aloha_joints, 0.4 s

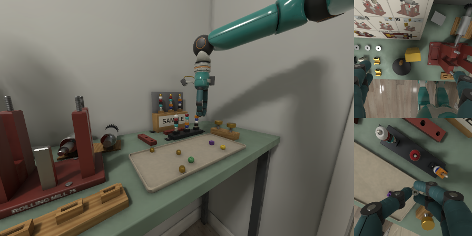R joints 132 95 -107 102 106 -79 84, 496 -387 882, 0 0 -100, 59 -81 0, 1, tips 0 -10 145, 12 9 146, -12 8 146. L joints 151 73 -97 89 -60 100 -43, 509 225 1079, 0 0 -100, 0 -100 0, 126, tips 0 75 145, 12 -74 147, -12 -74 147. Torso joints 366. Base. Head -34 10. Camera 170 -52 944, 81 -55 -18, -56 -83 0
[2.635, 1.280, -1.692, 1.562, -1.040, 1.752, -0.752, 1.00, 0.000, 0.075, 0.145, 0.012, -0.074, 0.147, -0.012, -0.074, 0.147, 2.306, 1.656, -1.874, 1.783, 1.850, -1.375, 1.467, 0.01, 0.000, -0.010, 0.145, 0.012, 0.009, 0.146, -0.012, 0.008, 0.146, 0.366, 0.000, 0.000, 0.000, -0.599, 0.183]

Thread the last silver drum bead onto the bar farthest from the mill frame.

[2.635, 1.280, -1.692, 1.562, -1.040, 1.752, -0.752, 1.00, 0.000, 0.075, 0.145, 0.012, -0.074, 0.147, -0.012, -0.074, 0.147, 2.342, 1.608, -1.892, 1.637, 1.894, -1.420, 1.077, 0.00, 0.000, -0.006, 0.143, 0.012, 0.005, 0.145, -0.012, 0.006, 0.145, 0.366, 0.000, 0.000, 0.000, -0.598, 0.183]
